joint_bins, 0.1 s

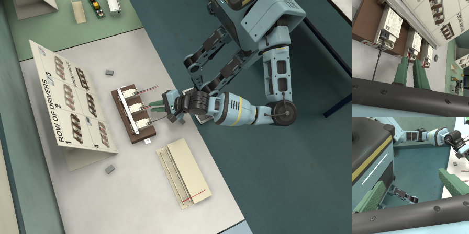R joints 88 30 -26 113 -51 88 -26, 367 -78 349, -44 82 -35, 89 44 -10, 110. L joints 53 62 -32 113 -108 42 46, 557 269 72, 62 -54 -57, -3 -74 67, 13. Torso joints 383. Base. Camera 772 707 1005, -27 -34 -90, -88 46 9

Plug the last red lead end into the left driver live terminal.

128 128 128 128 128 128 128 255 134 133 128 128 129 138 123 30 128 128 128 128
